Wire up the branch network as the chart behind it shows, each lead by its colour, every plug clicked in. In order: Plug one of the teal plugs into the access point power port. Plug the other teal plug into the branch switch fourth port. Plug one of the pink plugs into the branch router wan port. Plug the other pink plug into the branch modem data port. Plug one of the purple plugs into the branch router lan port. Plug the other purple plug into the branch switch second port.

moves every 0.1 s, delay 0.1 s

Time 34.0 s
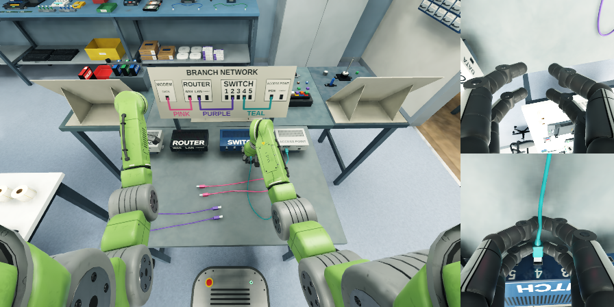C554 R523684375495598520400496495000t518498646i518507647m482512646r482489645e540625286 L404655355471595486492483402025t518521646i518480647m482480647r482520646e438616290 E500554

R500499504
R501498506
R501498507
hold
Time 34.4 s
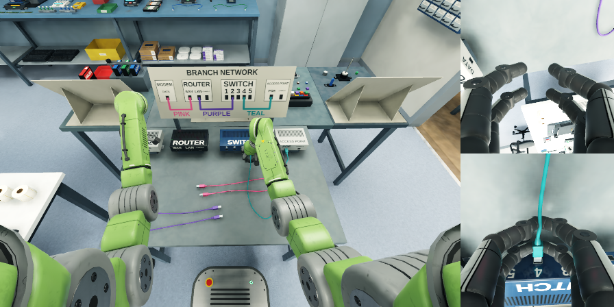C554 R523684377495598519400496496000t518498646i518507647m482512646r482488645e540624289 L404655355471595486492483402025t518521646i518480647m482480647r482520646e438616292 E500554

hold
R501498498
R501497492
hold
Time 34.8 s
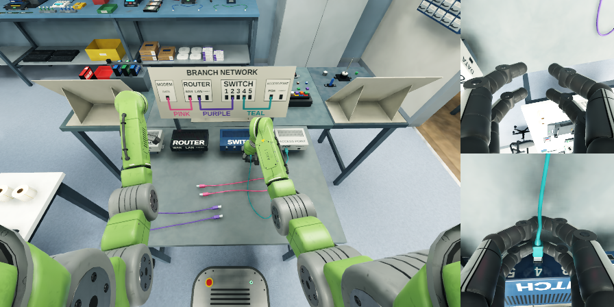C554 R523684376495598520400496495000t518498646i518507647m482512646r482488645e540625287 L404655356471595486492483402025t518521646i518480647m482480647r482520646e438616292 E500554

R500499498
R500498502
R501498503
R501499505
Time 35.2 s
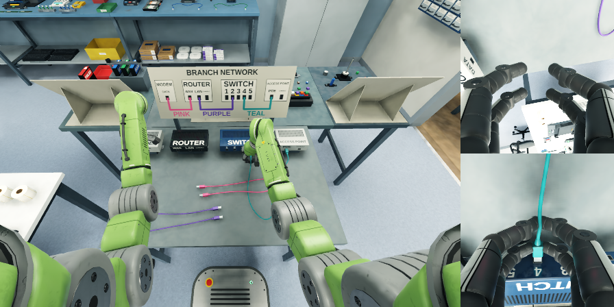C554 R523683375495598520400496495000t518498646i518507647m482512646r482488645e540625287 L404655355471595486492483402025t518521646i518480647m482480647r482520646e438616291 E500554

R501500505
R501499504
hold
hold
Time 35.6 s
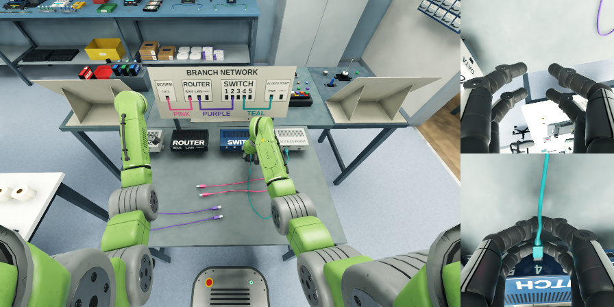C554 R523683377495598520400496495000t518498646i518507647m482512646r482488645e540624289 L404655355471595486492483402025t518521646i518480647m482480647r482520646e438616291 E500554

hold
R501499503
R501499505
R501498508
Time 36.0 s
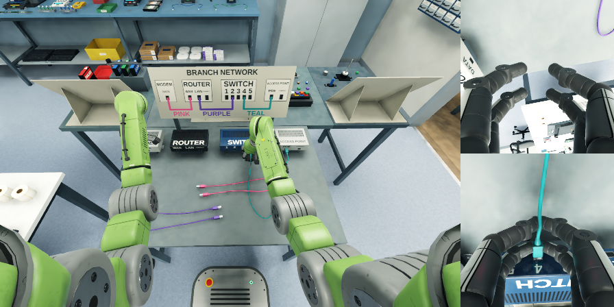C554 R523684378495598519400496495000t518498646i518507647m482512646r482488645e540623290 L404655355471595486492483402025t518521646i518480647m482480647r482520646e438616291 E500554

R501498510
R501498511
R501498510
R501497509
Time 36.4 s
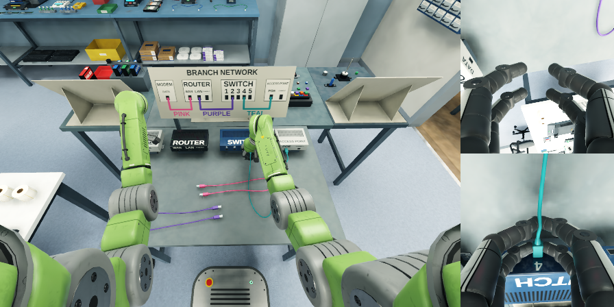C554 R523684380495598519400496496000t519498646i518507647m482512646r482488645e539622293 L404655356471595486492483402025t518521646i518480647m482480647r482520646e438616292 E500554

R501498508
R501498505
R501497500
R501498498
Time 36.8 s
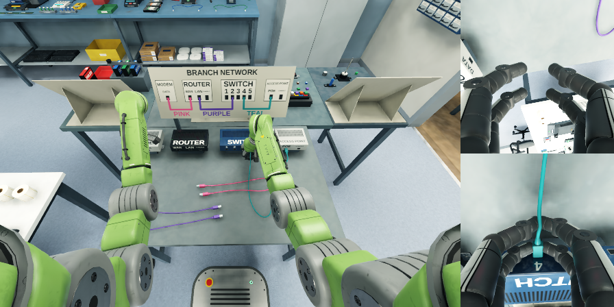C554 R523684380495598519400496496000t519498646i518507647m482512646r482488645e539623292 L404655356471595486492483402025t518521646i518480647m482480647r482520646e438616293 E500554

R501498496
R501498496
hold
hold
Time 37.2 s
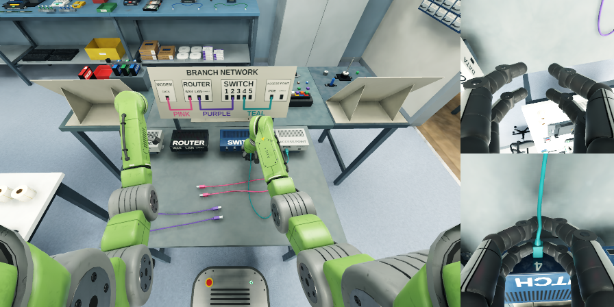C554 R523684378495598520400496495000t518498646i518507647m482512646r482488645e540623289 L404655355471595486492482402025t518521646i518480647m482480647r482520646e438616290 E500554

hold
R501499498t500527481i500460472m500462475
R501499500t500518488i500471482m500471484r500527485
Rt500498497i500494495m500491495r500508496
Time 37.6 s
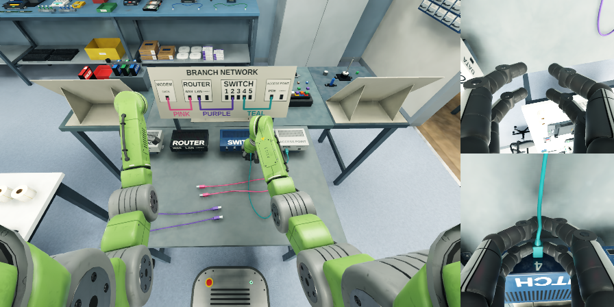C554 R523684379495598520400496495000t518498646i518507647m482512646r482488645e540623289 L404655355471595486492483402025t518521646i518480647m482480647r482520646e438616290 E500554

Rt500484500i500511500m500506500r500493501
R501499500t500482500i500515500m500508500r500491501
R500498500t500494502i500509502m500501501r500498502
R500494498t500496501i500506501m500503501r500496501
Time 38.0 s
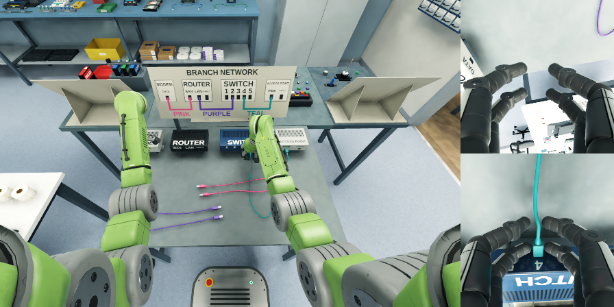C554 R523683379495598520400496495020t518482646i518518646m482518646r482482647e540623290 L404655355471595486492483402025t518521646i518480647m482480647r482520646e438616291 E500554

R499489495500499500500r500499500
R490485489499493499500i500501500
R479484484499485499500
R466490478498477499500
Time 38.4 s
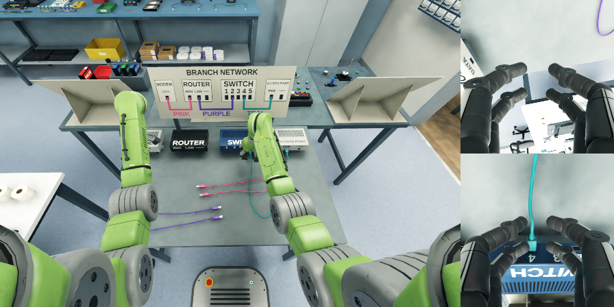C554 R518678375494598519401497484022t518481647i518519647m482519647r482481647e538623288 L404655355471595486492483402025t518521646i518480647m482480647r482520646e438616291 E500554

R457495475498470498500
R450498472498465498500
R447499470499463499500
R445499470499462500500
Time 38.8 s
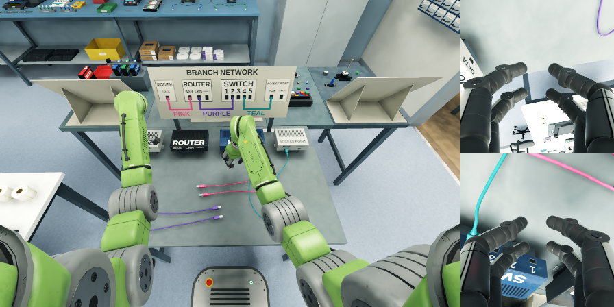C554 R497677363489599512422499438022t518481647i518519647m482519647r482481647e532622283 L404655355471595486492483402025t518521646i518480647m482480647r482520646e438616291 E500554

R446499470499462501500
R448500471500463502500
R451501472501465502500
R452504473501466503500
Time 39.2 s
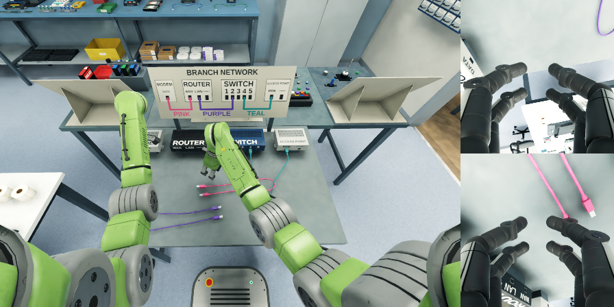C554 R473677351483599505467499406022t518481647i518519647m482519647r482481647e524621282 L404655355471595486492483402025t518521646i518480647m482480647r482520646e439616291 E500554

R456509474501468503500 L501499499
R468509481502476503500
R481507489501485502500
R493503495500493502500
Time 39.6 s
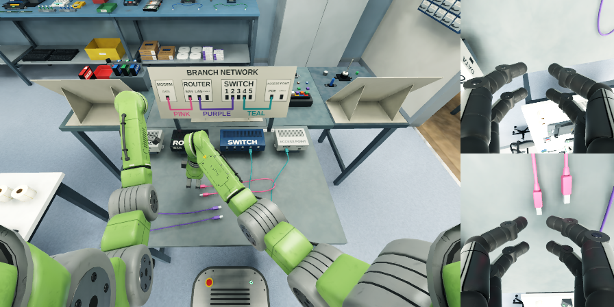C554 R458681342480598499504500400022t518481647i518519647m482519647r482481647e518620281 L404655355471595486492483402025t518521646i518480647m482480647r482520646e439616291 E500554

hold
hold
hold
hold
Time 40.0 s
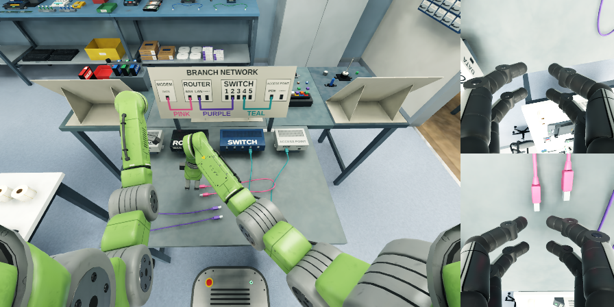C554 R458681342479598498506500400022t518481647i518519647m482519647r482481647e518620281 L404655355471595486492483402025t518521646i518480647m482480647r482520646e438616291 E500554

R500499499
R500503499
R501509499
R502516499501499500500
R502521499
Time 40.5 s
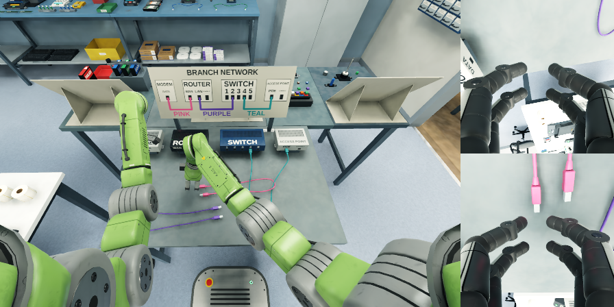C554 R458684342479598499506500400022t518481647i518519647m482519647r482481647e518621281 L404655355471595486492483402025t518521646i518480647m482480647r482520646e439616291 E500554

R501520499t500506500i500495500m500494500r500505500
R501514498500500500500
R501507499t500506500i500495500m500494500r500505500
Rt500505500i500495500m500494500r500505500
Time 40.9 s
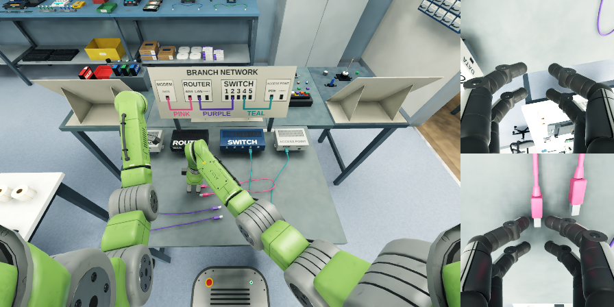C554 R458691342479598499507500400014t518486647i518515647m482515647r482485647e517622282 L404655355471595486492483402025t518521646i518480647m482480647r482520646e439616291 E500554

Rt500505500i500495500m500494500r500505500
Rt500506500i500495500m500494500r500505500
Rt500505500i500495500m500494500r500505500
Rt500500499i500500499m500495500r500505500
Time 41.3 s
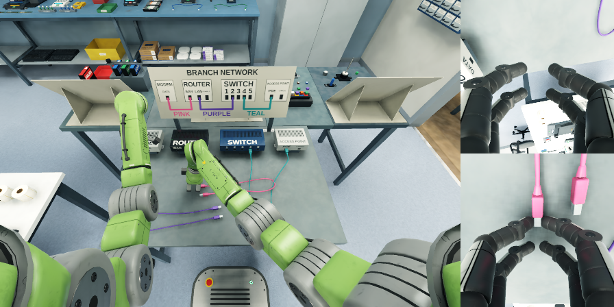C554 R457691343479598499507501400006t518490647i518512647m482508647r482490647e517622282 L404655355471595486492483402025t518521646i518480647m482480647r482520646e438616291 E500554

Rt500502499i500498499m500498499r500503500
Rt500513494i500483492m500484491r500515492
Rt500523489i500470484m500471481r500528482
Rt500529483i500461474m500463472r500537473
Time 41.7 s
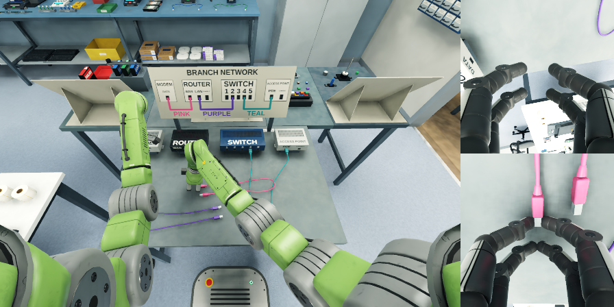C554 R457691343479598499507501400003t518492646i518511646m482505646r482494646e517622282 L404655355471595486492483402025t518521646i518480647m482480647r482520646e439616291 E500554

Ri500461474r500535474
R503502496
R503500495
R503496496502501500500
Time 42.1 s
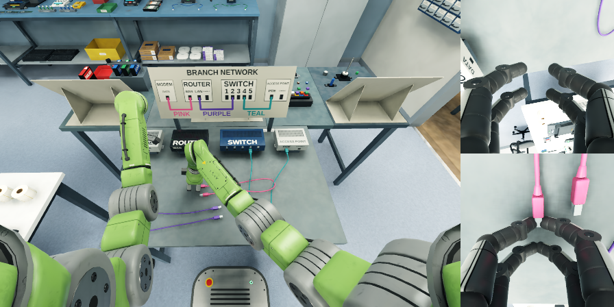C554 R458691342479598499507501400001t518493646i518511646m482504645r482495645e518623281 L404655355471595486492483402025t518521646i518480647m482480647r482520646e439616291 E500554

R503489498508501500500
R502485500517501500500t500522488i500468481m500471481r500528482
R502486500526502500500t500516492i500474487m500477487r500522488
R502487501531503500500t500519490i500471484m500474484r500525485
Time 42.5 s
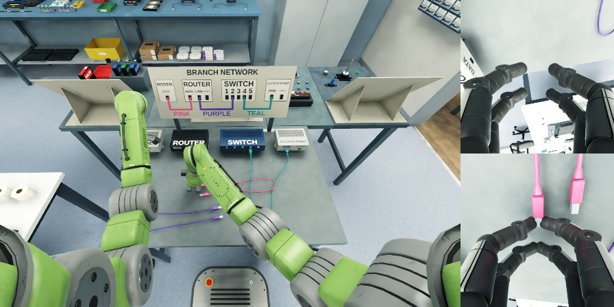C554 R458687342480596517505519402002t518493646i518511646m482504645r482495645e523628270 L404655355471595486492482402025t518521646i518480647m482480647r482520646e439616291 E500554

R502488502532503499500t500522487i500467481m500470480r500529481
R502489503532503499500t500525485i500464477m500467477r500532478 L506499499
R502491504533503500500t500527483i500461474m500464474r500535475 L516500500
R502492506535503500500m500464473 L529500500
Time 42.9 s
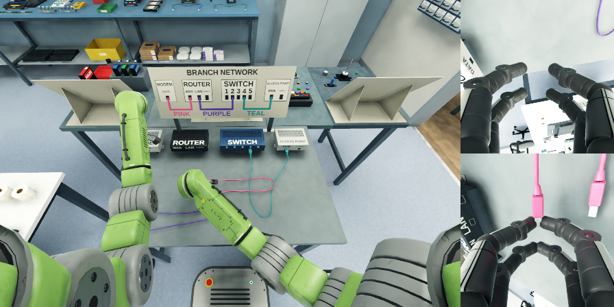C554 R459681346483578560501562421002t518493646i518510646m482504645r482495645e530636256 L406655355471595486492483402025t518521646i518480647m482480647r482520646e440616291 E500554

R503494508535503500500 L543499499
R503496508534503500500 L554499498
R503497508531503500500 L560499499
R501497506525501500500 L563499499
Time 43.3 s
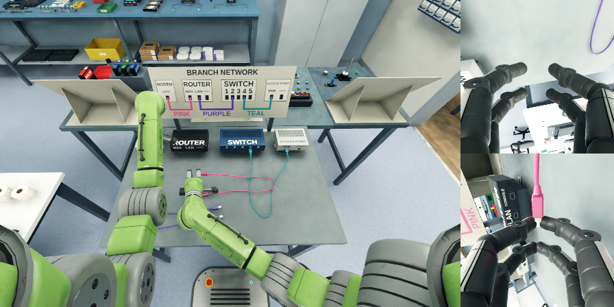C554 R460678350487539591499592460001t518493646i518510646m482504645r482494645e532641252 L425655355471595486492483402025t518521646i518480647m482480647r482520646e449615289 E500554

R500498504518500500500 L563500499
R500499502510501500500e497503502 L562500499e523464500
R500499500504501500500t500522488i500468482m500471481r500529482e497503502 L559499499e522463502
R501499499t500516492i500476488m500479488r500520489 L559499499e523481505
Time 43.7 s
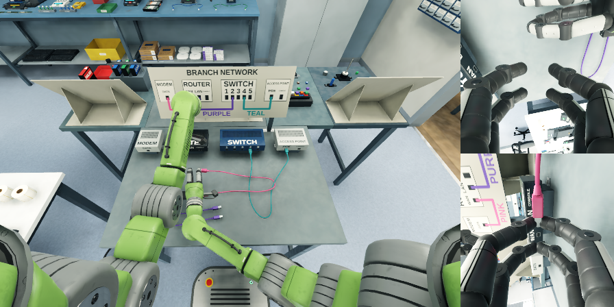C554 R460677352488518598499598482001t518493646i518510646m482504645r482494645e531643252 L456655355470594485492482402025t518521646i518480647m482480647r482520646e459604289 E500554

Rt500513494i500481491m500483491r500516492 L559500499
L550506499500500499500
Rr500517491 L535514499
L519520499
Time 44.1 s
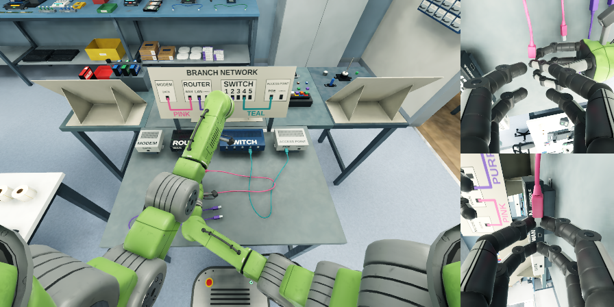C554 R460677352488518598498598482002t518492647i518511646m482504646r482494646e530643252 L475657355470594485492482402025t518521646i518480647m482480647r482520646e468604292 E500554

L506524498
L499522498
L498515498
L499508499
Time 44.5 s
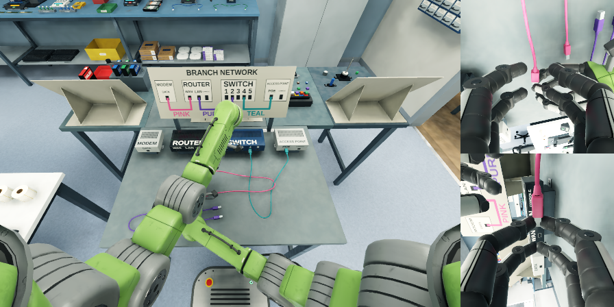C554 R460677352488518598499598482002t518492647i518511646m482504646r482494646e531643252 L478667355471594485492482402025t518521646i518480647m482480647r482520646e469610292 E500554

hold
hold
hold
hold
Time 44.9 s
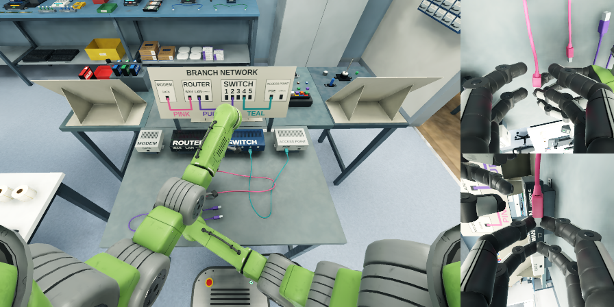C554 R460677352488518598499598482002t518492647i518511646m482504646r482494646e530643252 L478668355471595485492482402025t518521646i518480647m482480647r482520646e469610292 E500554

hold
hold
L500499498
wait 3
L499505498499500501500
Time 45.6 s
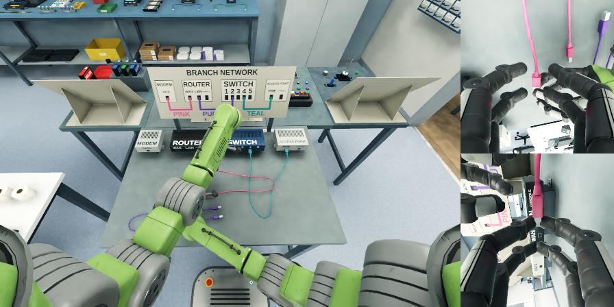C554 R460677352488518598499598482002t518492647i518511646m482504646r482494646e530643252 L478668355471595485492482402025t518521646i518480647m482480647r482520646e469610292 E500554

L499511497499500502500
L498516497499500503500
L497517497t500498500i500503500m500503500r500498500
L497514497500501501500t500496500i500505500m500505500r500496500
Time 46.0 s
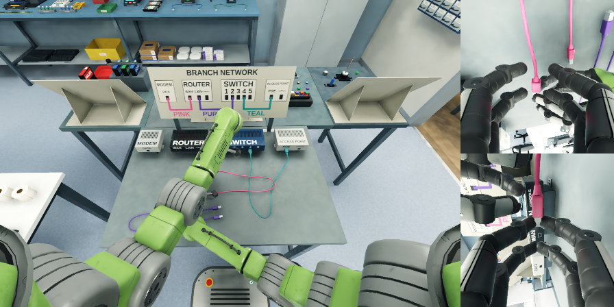C554 R460677352488518598499598482002t518492647i518511646m482504646r482494646e530643252 L477675354468593484492480402024t518520646i518480647m482480647r482520646e469613292 E500554

L497509497i500505500
R500499499 L498504498t500496500i500505500m500505500r500496500
Lt500496500i500505500m500505500r500496500
Li500505500m500505500r500496500
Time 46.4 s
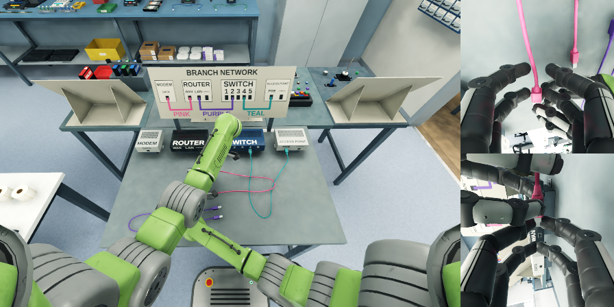C554 R460677352488518598499598482002t518492647i518511646m482504646r482494646e530643252 L476678354467593484492480402014t518516646i518485647m482485647r482516646e469615292 E500554

Lt500496500i500505500m500505500r500496500
Lt500496501i500505500m500500499r500501500
L500500498t500496501i500505500r500501500
Lt500496500i500505500m500500499
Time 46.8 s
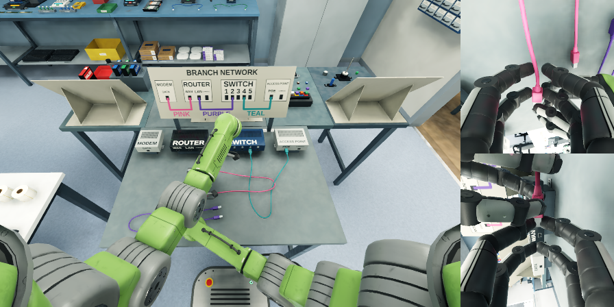C554 R460677352488518598499598482002t518492647i518511646m482504646r482494646e530643252 L476678354468593484492480402002t518510647i518492647m482486647r482515647e469615292 E500554

Lt500494500i500504500
L500500499t500497499i500504498m500505499r500494498
Lt500489494i500516491m500517493r500482492
Lt500495496i500509495m500509496r500490496
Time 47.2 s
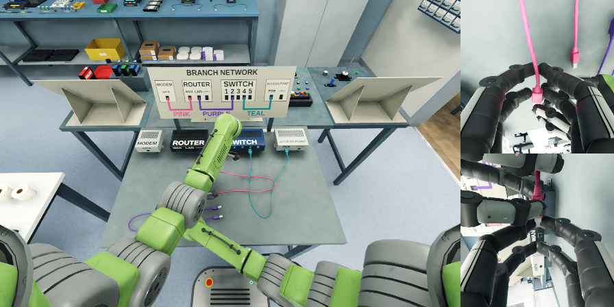C554 R460677352488518598499598482002t518492647i518511646m482504646r482494646e530643252 L476678354468593484492480402000t518507647i518494647m482487646r482514646e469615292 E500554

Lt500499499i500503499m500504499r500496499
Ri499481491 Lt500488494i500518491m500519492r500481492
Ri499481491 Lt500478488i500531480m500532482r500467482
Ri499481491 Lt500473483i500537473m500539475r500461475
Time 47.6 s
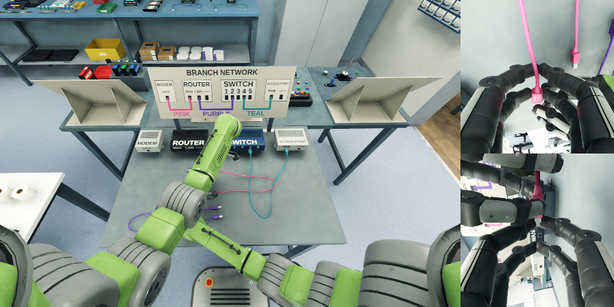C554 R460677352488518598499598482002t518492647i518511646m482504646r482494646e530643252 L476678354468593484492480402000t518507646i518496646m482488646r482513646e469615292 E500554

Ri499481491 Li500536473m500538475
Ri499481491
Ri499481491
Ri499481491
Rt500511495i499484493m500486493r500514493
Rt500504498i500494498m500495498r500505498
Rt500499500i500501500m500501500r500499500
Rt500499500i500501500m500501500r500499500
Rt500499500i500502500m500501500r500499500
Rt500498500i500502500m500502500r500498500
Rt500495500i500505500m500506500r500495500
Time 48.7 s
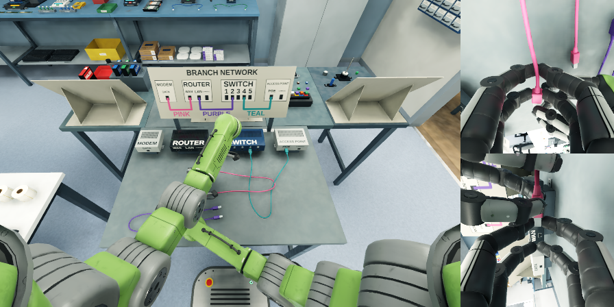C554 R460677352488518598499598482008t518490647i518513647m482507646r482491646e530643252 L476678354468593484492480402000t518506645i518496646m482488646r482512646e469615292 E500554

Rt500492499i500508500m500510500r500492500
Ri500505500m500510500r500492500
Ri500501500
Rt500499500
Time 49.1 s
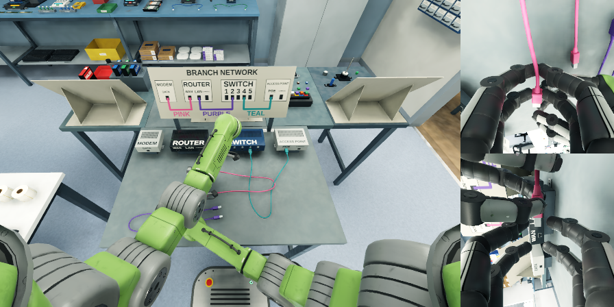C554 R460677352488518598499598482021t518482646i518519647m482517646r482483646e530643252 L476678354468593484492480402000t518506645i518496646m482488646r482512646e469615292 E500554

hold
R500499498t500499500i500501500m500502500r500499500
R499498492i500501500
R498497484
R497495472 L496499500500504499500
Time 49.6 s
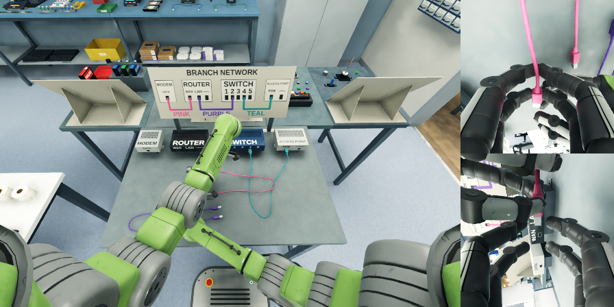C554 R460676350488518598499598482022t518481646i518519647m482519646r482482646e531643251 L476678354468593484492480402000t518506645i518496646m482488646r482512646e469615291 E500554

R497492463500499500500 L489499501500510497500
R500492461498495499500 L480499503500519494500
R506493465495491498500 L472499505500527491500
R514496477489485497500 L468499507501531491500
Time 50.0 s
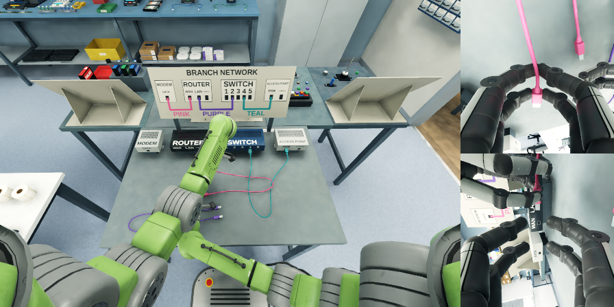C554 R459674335483521596501598479022t518481646i518519647m482519646r482482646e541644244 L470678355471595490470481407000t518506645i518496646m482488646r482512646e463618287 E500554

R521498490483481497500 L466499508502533491500
R520498499478484499500 L467499508503532493500
R514498502472490499500 L470499507503530495500
R508500503466495498500 L471500506504529496500
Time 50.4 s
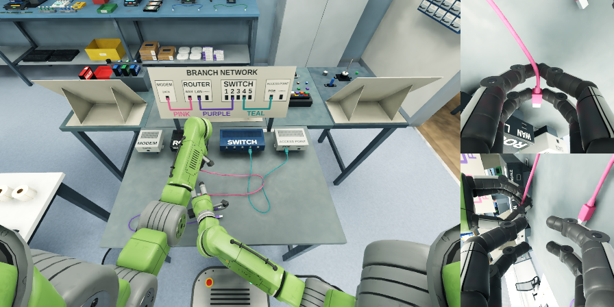C554 R466674331464548580511588453022t518481646i518519647m482519646r482481646e552641239 L455678360482598505428490432000t518506645i518496646m482488646r482512646e454622280 E500554

R502503503459500497500e487495509 L468500507505530497500e485502487
R498505504454505495500 L466500508506532497500
R497505505452507492500 L467502509507532498500
R499504505456508491500 L470505511507530499500
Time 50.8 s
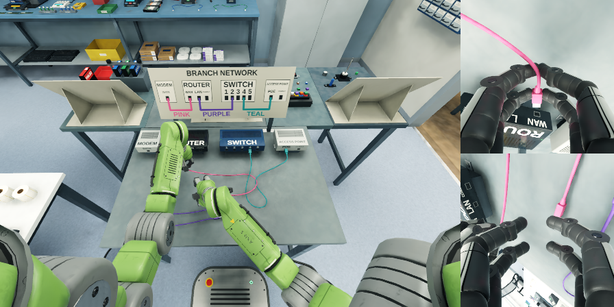C554 R468677333468587538512544411023t518481646i518519647m482519646r482481646e536636256 L442679364493598518404499472000t518506645i518496646m482488646r482512646e447624275 E500554

R500502503467507492500 L479509512505521500500
R501500501479505494500 L490512512503511501500
R502500499489503496500 L498510508
L501506504501501500500
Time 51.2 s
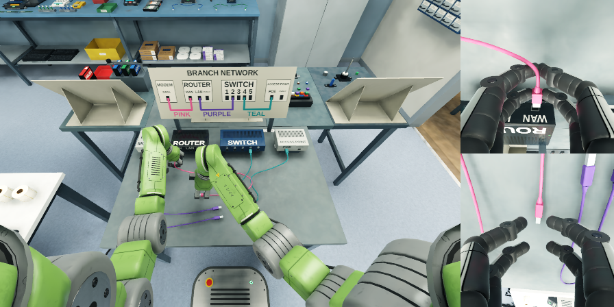C554 R468679332479598500506501400023t518481646i518519647m482519646r482481646e527628270 L434684369499597525400500499000t518506645i518496646m482488646r482512646e445625276 E500554

L501502501
hold
hold
hold
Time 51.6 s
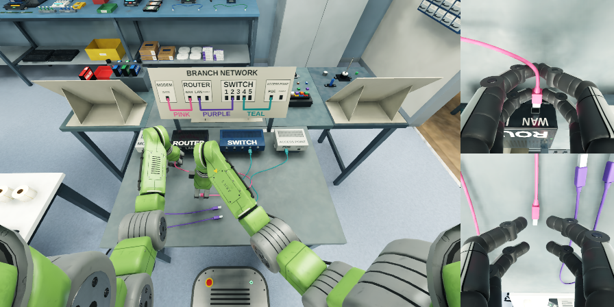C554 R468679332480598499506501400023t518481646i518519647m482519646r482481646e526628271 L434684370500597526400500499000t518506645i518496646m482488646r482512646e445625278 E500554

hold
hold
L502499499
hold
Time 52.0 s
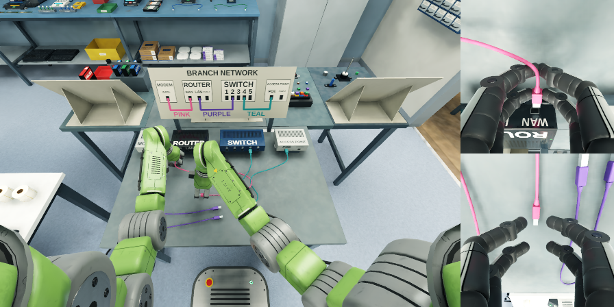C554 R468679332480598499506500400023t518481646i518519647m482519646r482481646e527628271 L434685370500597526400500499000t518506645i518496646m482488646r482512646e445625277 E500554

hold
L501499499
hold
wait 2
L501499502502499499500
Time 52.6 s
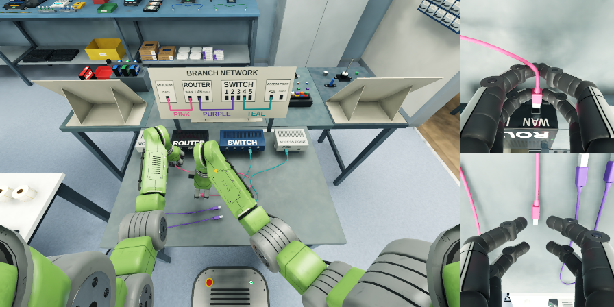C554 R468679332480598499506500400023t518481646i518519647m482519646r482481646e527628271 L435685371500597526400500499000t518506645i518496646m482488646r482512646e445625277 E500554

L502499504504499499500
L502499504504500499500
L501499504
L500499504
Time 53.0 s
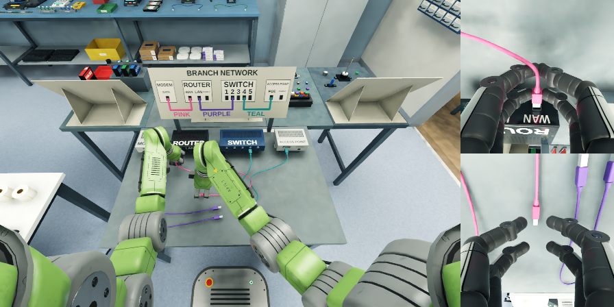C554 R468679332480598499506501400023t518481646i518519647m482519646r482481646e527628271 L435685373501595530400502498000t518506645i518496646m482488646r482512646e445626277 E500554

L500499505
L501498506
L501499505
hold
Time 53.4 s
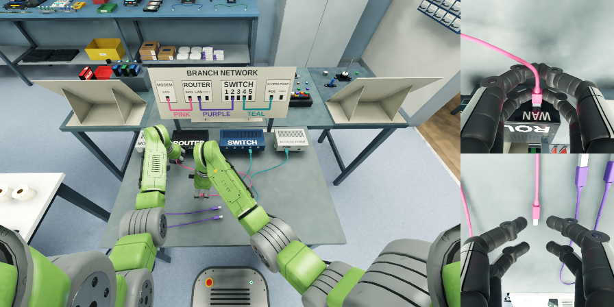C554 R468679332480598499506501400023t518481646i518519647m482519646r482481646e527628271 L435685375501596530400502498000t518506645i518496646m482488646r482512646e444625280 E500554

L501498501
hold
hold
L500498503
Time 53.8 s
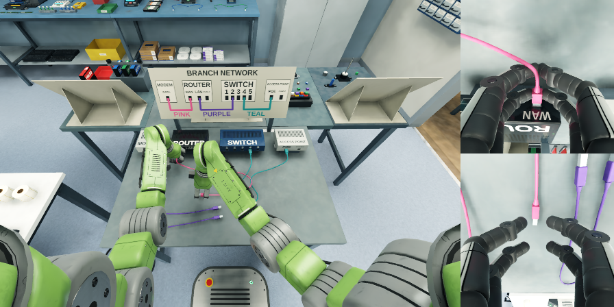C554 R468679332480598499506501400023t518481646i518519647m482519646r482481646e527628271 L435685376501595530400502498000t518506645i518496646m482488646r482512646e444625280 E500554

L500498506
L501498508
L501498509
L500497510
